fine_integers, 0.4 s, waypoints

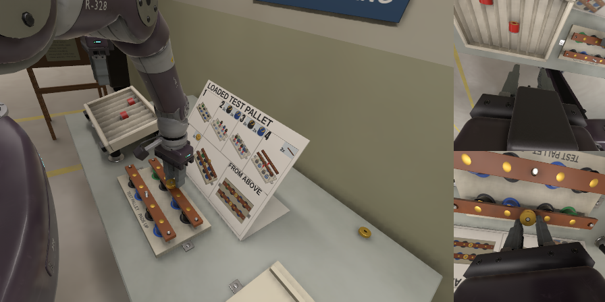R 403 138 66, 2 0 -100, -32 95 0, 29. L 321 442 265, 1 0 -100, 0 -100 0, 40. Base. Camera 192 -302 514, 54 61 -57, 79 -60 11
40305,13792,6649,-5075,30849,-23,2863,32117,44236,26458,31404,50,85,4017,0,0,0

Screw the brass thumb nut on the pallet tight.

40290,13563,6683,-2440,31173,-29,2,32100,44149,26498,31307,48,61,4017,-27,-3,-3
